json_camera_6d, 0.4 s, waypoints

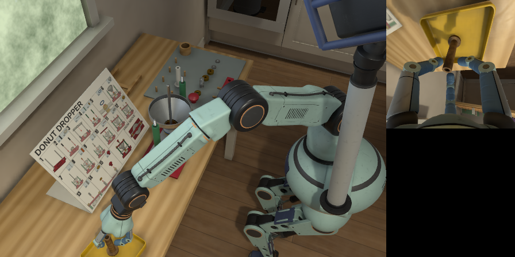R -247 324 1065, -36 68 64, 30 73 -61, 34, tips 0 -26 147, 22 12 146, -22 12 146. Base. Camera 1120, 0 -64 -77
{"arm": {"position": [-0.247, 0.324, 1.065], "rotation": [0.884, 0.030, 0.467, 0.300, 0.729, -0.615], "gripper": 0.034, "thumb": [0.000, -0.026, 0.147], "index": [0.022, 0.012, 0.146], "middle": [-0.022, 0.012, 0.146]}, "base": [0.000, 0.000, 0.000]}

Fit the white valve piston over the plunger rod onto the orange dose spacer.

{"arm": {"position": [-0.246, 0.289, 1.029], "rotation": [0.892, 0.032, 0.451, 0.287, 0.730, -0.620], "gripper": 0.035, "thumb": [0.000, -0.025, 0.147], "index": [0.022, 0.012, 0.146], "middle": [-0.022, 0.012, 0.146]}, "base": [0.000, 0.000, 0.000]}
